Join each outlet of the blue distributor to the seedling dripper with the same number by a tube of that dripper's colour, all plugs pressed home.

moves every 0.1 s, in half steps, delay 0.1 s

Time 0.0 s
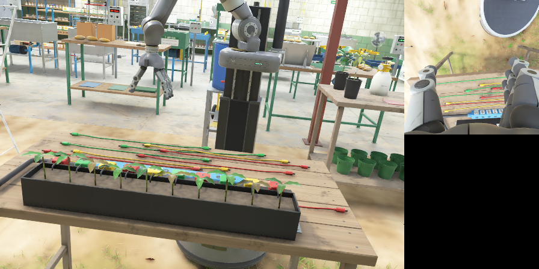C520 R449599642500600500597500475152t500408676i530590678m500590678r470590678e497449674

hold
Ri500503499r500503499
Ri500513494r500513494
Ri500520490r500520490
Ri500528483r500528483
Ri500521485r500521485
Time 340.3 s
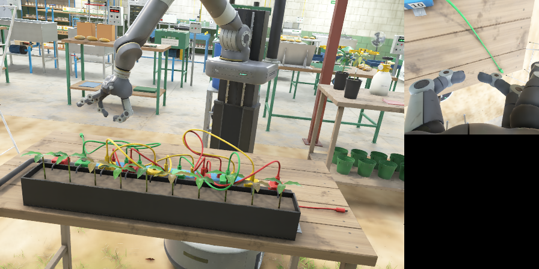C520 R416612576477597508407476529025t500475658i530624657m500523660r470623658e485473610

R419492561522474492500
R421492560519470493500
R426496554513468494500
R435504548509466493500
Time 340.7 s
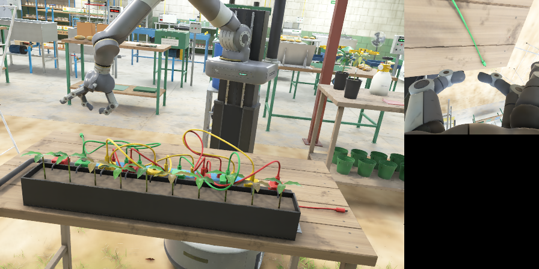C520 R398610589480596519402479505025t500475658i530624657m500523660r470623658e475480616

R447514540507466493500
R456522533505464493500
R463532526505464493500
R468542523503466492500
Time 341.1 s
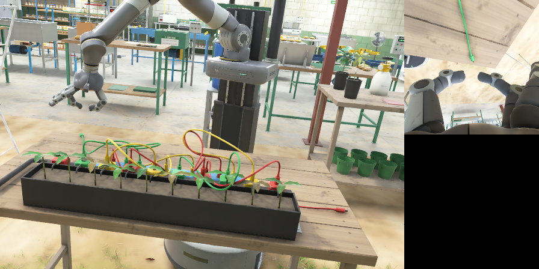C520 R386614598481596518404485478025t500475658i530624657m500523660r470623658e467486622

R477560518503470492500
R484578513503476494500
R491578507500484498500e470554509
R495562503
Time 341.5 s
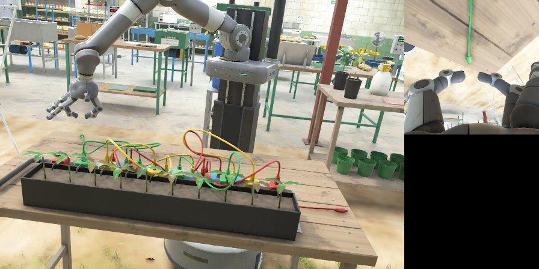C520 R382628601483597517410492458025t500475658i530624657m500523660r470623658e460498624

R500538502
R502518498500500500500
R500504498
R500500500
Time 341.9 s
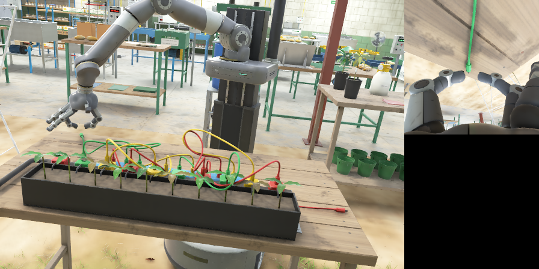C520 R382636601483597517410492456025t500475658i530624657m500523660r470623658e458502624

hold
hold
hold
R500520500
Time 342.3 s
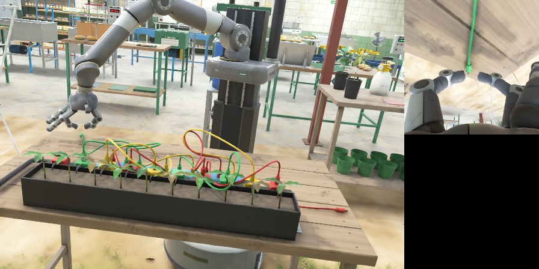C520 R381635601483597517410492456025t500475658i530624657m500523660r470623658e458502624

R500538500500502500500
R500540500
R500532500
R502526500
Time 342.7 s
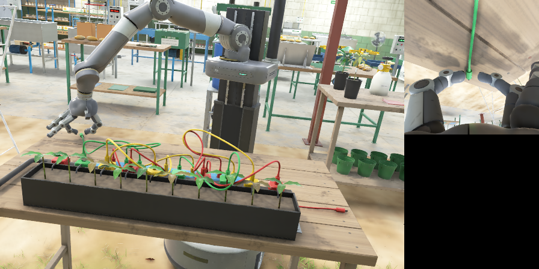C520 R381643602483597517410492457025t500475658i530624657m500523660r470623658e457508623

R502524500
R500514498
R500506500
hold
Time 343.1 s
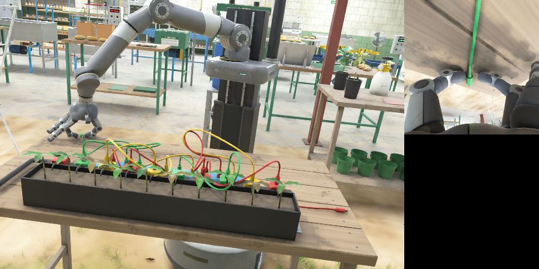C520 R382646602483597517410492457024t500475657i530624657m500523660r470623658e456510623

Rt500500501
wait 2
R500504500t500504501m500496500
hold
Rt500504501m500496501
Rt500503501m500496501
Rt500503500m500495500
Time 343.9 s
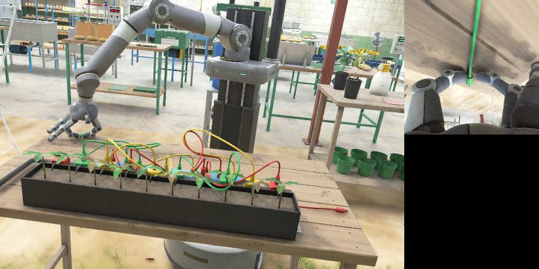C520 R382646602483597517410492457016t500479657i530624657m500519660r470623658e456510623

Rt500503501m500495500
Rt500503501m500494500
Rt500503501m500495500
Rt500503501m500495500
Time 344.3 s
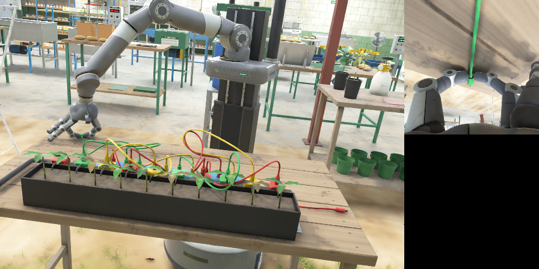C520 R382646602483597517410492457008t500482658i530624657m500513661r470623658e456510623

Rt500500499i500499501m500497498r500501499
Rt500503498i500494505m500492495r500498502
Rt500506496i500493506m500488492r500494505
Rt500507496i500492506r500491507
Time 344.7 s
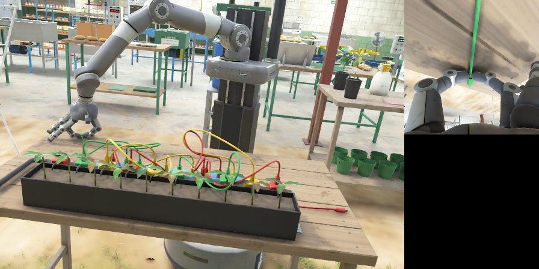C520 R382646601483597517410492457005t500482657i530621660m500511660r470622660e456510623

R500500500t500507497i500492506m500490495r500491507
R500484500t500507497i500492506m500490494r500494504
R500458500t500505499i500492505m500493497r500497502
R500430500500502502500t500504499i500492505m500494498
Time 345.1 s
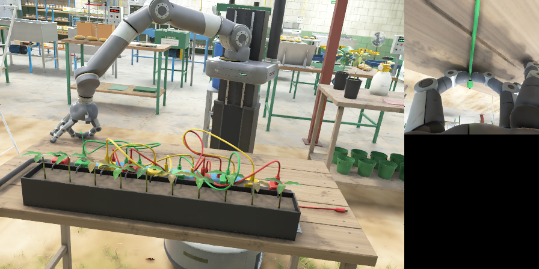C520 R382644602483597517410492457001t500484657i530612667m500508659r470608670e457507623

R500408500498504502500t500503499i500492505m500495498r500501499
R507400495494508501500t500504499i500492505
R515398486490514500500t500505498i500492505m500493496
R527404472486518502500i500493504m500492496
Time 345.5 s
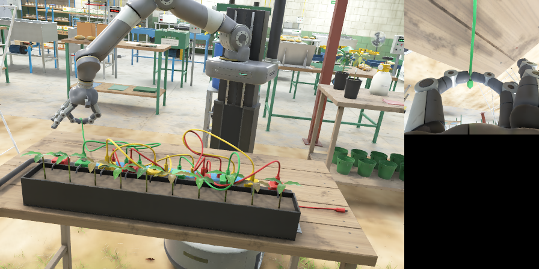C520 R382624601482597514408489462002t500484658i530602673m500509660r470603673e462490626

R542416456483524503500t500506497m500490495
R554436442481526505500m500491495
R564456432479524505500t500505498m500493496e543444499
R569474429479522503500t500506497m500491495
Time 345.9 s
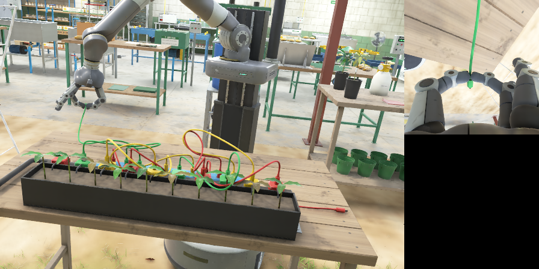C520 R392608590480598504404481480001t500484658i530597676m500508660r470602674e472475627

R571484427481520503500t500507497m500490495
R574492423481516503500t500506497m500491495
R576494422479514503500t500507497m500490495
R574492425477514502500t500506497i500499500m500491495
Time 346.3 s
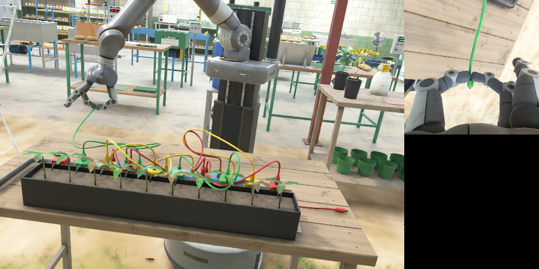C520 R408605573477597493403477497001t500485658i530597676m500509660r470602674e482468622

R572492425477512502500t500504498m500493497
R572494425477512502500i500499500
R574492425475510502500i500499500
R574492425471508501500t500505498m500492496
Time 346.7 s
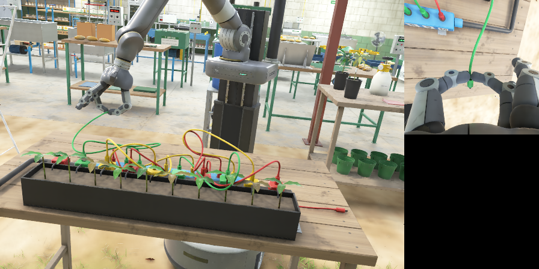C520 R424603556474594479404475511001t500484658i530595676m500509660r470602674e491464617

R574492425471508501500m500493496
R572494425469506501500
R574494423467506501500t500505497m500492495
R572492425467506501500t500506497m500490495
